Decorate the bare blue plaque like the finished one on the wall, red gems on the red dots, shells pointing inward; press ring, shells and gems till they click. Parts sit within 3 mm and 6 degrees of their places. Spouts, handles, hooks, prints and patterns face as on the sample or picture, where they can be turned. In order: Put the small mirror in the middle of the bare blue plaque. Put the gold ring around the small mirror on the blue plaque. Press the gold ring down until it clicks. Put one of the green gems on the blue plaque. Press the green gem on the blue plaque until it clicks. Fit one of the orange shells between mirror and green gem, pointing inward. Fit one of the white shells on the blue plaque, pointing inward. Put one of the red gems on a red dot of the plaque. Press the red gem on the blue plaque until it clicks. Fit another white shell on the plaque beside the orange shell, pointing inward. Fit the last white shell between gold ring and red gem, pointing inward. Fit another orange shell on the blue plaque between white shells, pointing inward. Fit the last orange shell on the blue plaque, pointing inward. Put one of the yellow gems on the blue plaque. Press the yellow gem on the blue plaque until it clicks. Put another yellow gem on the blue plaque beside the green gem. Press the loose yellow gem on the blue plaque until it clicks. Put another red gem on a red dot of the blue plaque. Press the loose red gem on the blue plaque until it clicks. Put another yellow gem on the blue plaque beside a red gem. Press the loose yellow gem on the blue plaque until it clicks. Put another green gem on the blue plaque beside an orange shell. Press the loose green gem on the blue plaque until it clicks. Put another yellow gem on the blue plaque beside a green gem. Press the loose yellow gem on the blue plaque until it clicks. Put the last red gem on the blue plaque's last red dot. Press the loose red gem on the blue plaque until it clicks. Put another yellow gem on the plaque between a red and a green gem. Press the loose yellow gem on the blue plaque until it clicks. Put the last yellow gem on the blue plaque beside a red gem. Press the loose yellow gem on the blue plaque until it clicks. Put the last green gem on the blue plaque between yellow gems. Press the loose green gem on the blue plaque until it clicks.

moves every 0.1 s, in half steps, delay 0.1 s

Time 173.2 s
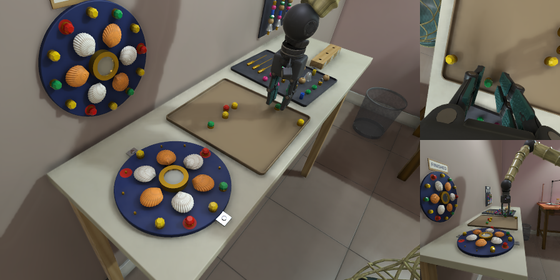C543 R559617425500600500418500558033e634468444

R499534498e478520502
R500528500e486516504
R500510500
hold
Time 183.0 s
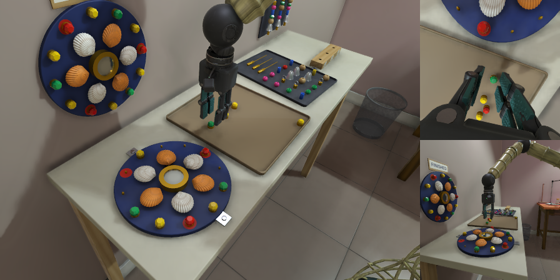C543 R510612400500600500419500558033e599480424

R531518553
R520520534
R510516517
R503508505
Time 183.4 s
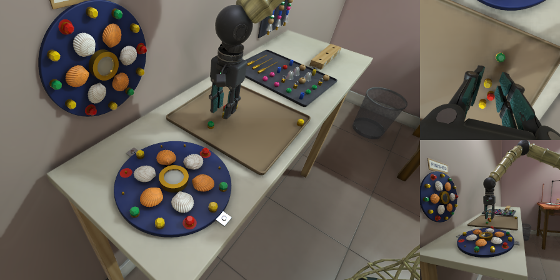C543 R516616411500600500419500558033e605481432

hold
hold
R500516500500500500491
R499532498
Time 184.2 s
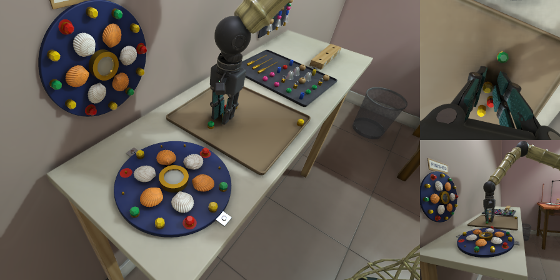C543 R516622411500600500419500558024e603484432

R500500500500500500476
hold
hold
hold
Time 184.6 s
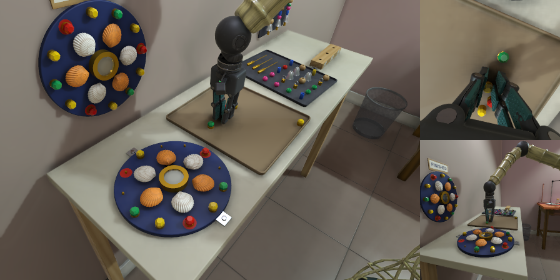C543 R516622411500600500419500558018e603484432

R499494498
R500474500
R497452495
R478446471e501478486
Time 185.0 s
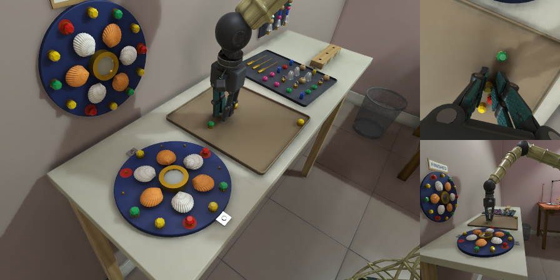C543 R516619411500600500419500558018e604483432

R456452445e479488468
R441468428e460496452
R436480422e452504447
R435488417e446512444
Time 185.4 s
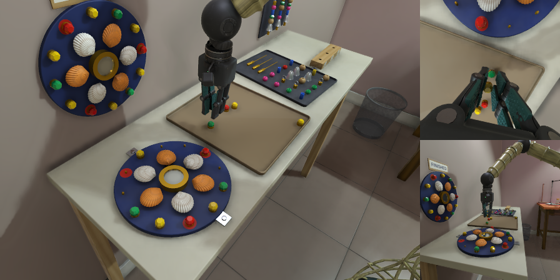C543 R506610399500600500419500558018e600480425

R435492417e448516443
R435494417e448518440
R435494417e450520439
R435498417e450526439
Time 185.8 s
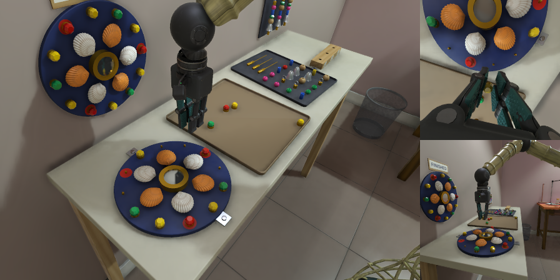C543 R492608381501600500419501558018e588483412

R435500417e452530438
R435502417e453534435
R435502417e453536432
R435506417e455542431
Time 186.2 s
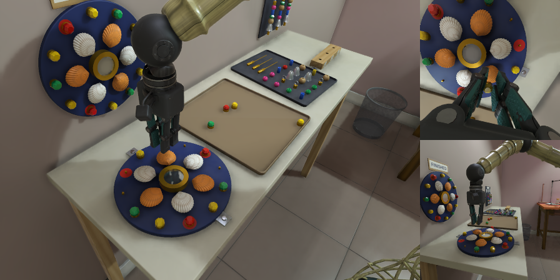C543 R478608363501600500419501558018e577490398

R435508417e456546429
R436514419e458552425
R438516423e461556426
R450522434e468556438
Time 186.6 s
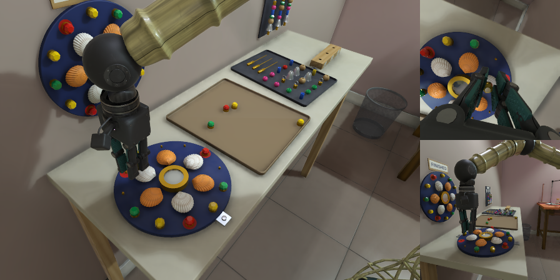C543 R463610345501600500419501558018e567500382

R464528454e477548453
R482530478e487534478
R494524494
R500516500
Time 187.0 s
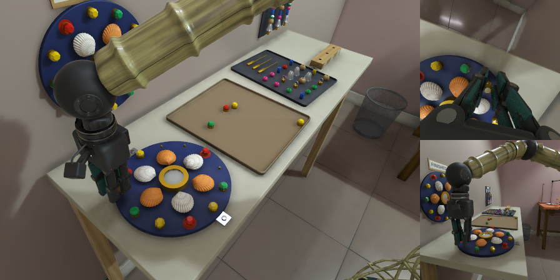C543 R456616337500600500419500558018e561511372

R503512501
hold
hold
hold
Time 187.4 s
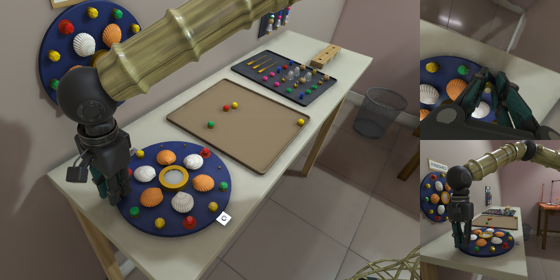C543 R457618337500600500419500558018e561513372

R501502502
R501506502
R500512500
R502514499
R502510499
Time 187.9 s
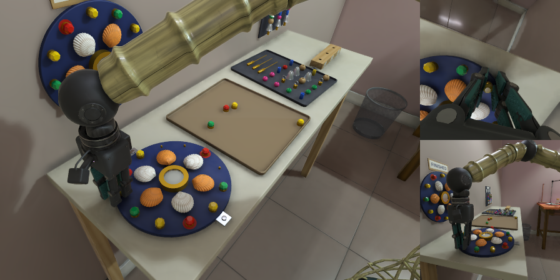C543 R457620337500600500419500558018e561513372

hold
hold
R500502500500500500510
R500502500500500500505
hold
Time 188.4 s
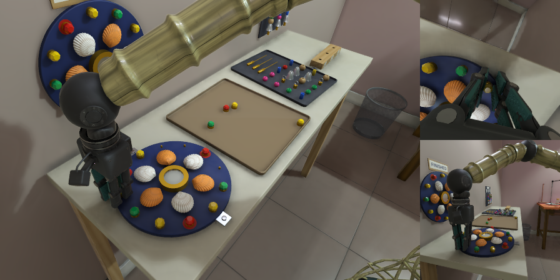C543 R457620337500600500419500558021e561514372

hold
R500496500
R500486500
R500476500
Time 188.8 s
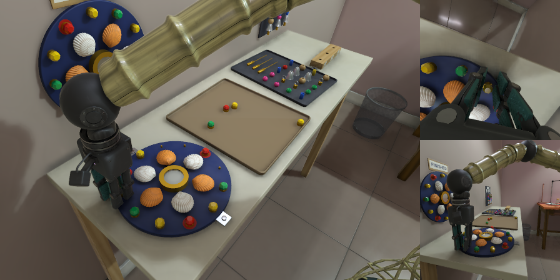C543 R457620337500600500419500558023e561514372

R502480499
R502492499
hold
R500500500500500500477
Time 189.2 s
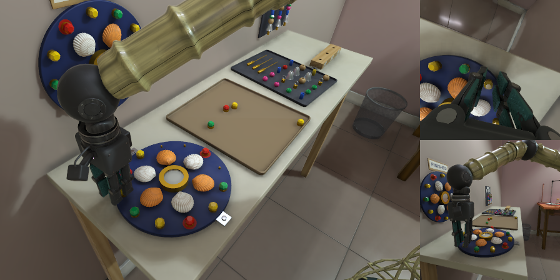C543 R457617337500600500419500558023e561512372

hold
hold
hold
R500502500
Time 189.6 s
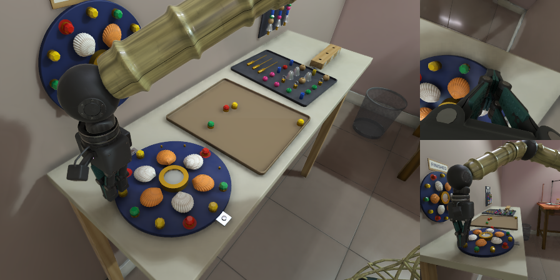C543 R457617337500600500419500558000e561511372

R500506500
R500514500
R500534500
R500552500
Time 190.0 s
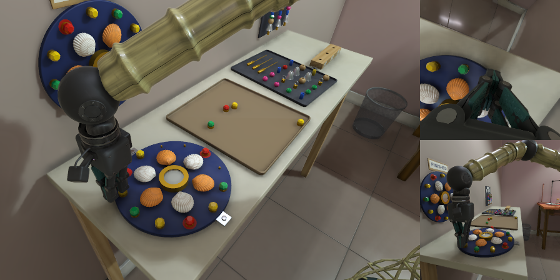C543 R457618337500600500419500558000e561512372

R502558499
R502554499
R502526499
R502498499e504494514
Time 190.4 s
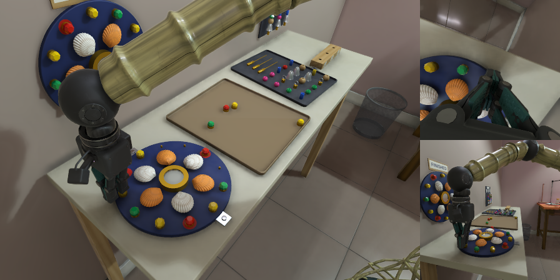C543 R457618337500600501419499558000e560513370

R502492499
hold
hold
R500498500
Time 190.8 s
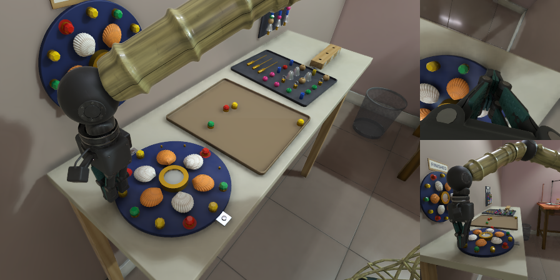C543 R457618337500600500419500558000e561512372

R499496503
R506484510
R518472522
R535470547
